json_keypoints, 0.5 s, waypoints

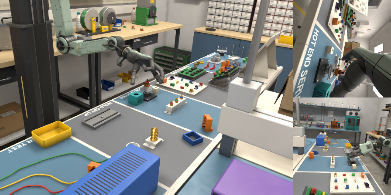R 664 -150 964, 46 -70 -55, 86 51 8, 115, tips 20 -12 148, 31 123 150, 8 125 150, -14 48 80. Camera 1037 -1266 1412, -29 86 -41, 94 34 6
{"arm": {"points": [608.7, -66.6, 1030.1, 605.8, -184.3, 958.5, 721.9, -115.8, 969.1], "thumb": [19.8, -12.3, 147.5], "index": [30.9, 123.3, 149.9], "middle": [7.9, 125.5, 150.0], "ring": [-13.7, 48.4, 79.7]}}

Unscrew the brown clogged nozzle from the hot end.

{"arm": {"points": [655.4, -71.9, 1056.0, 615.7, -154.2, 962.8, 717.7, -146.6, 969.1], "thumb": [19.0, 9.3, 148.9], "index": [30.6, 108.5, 149.9], "middle": [7.9, 107.1, 149.9], "ring": [-13.7, 48.4, 79.8]}}
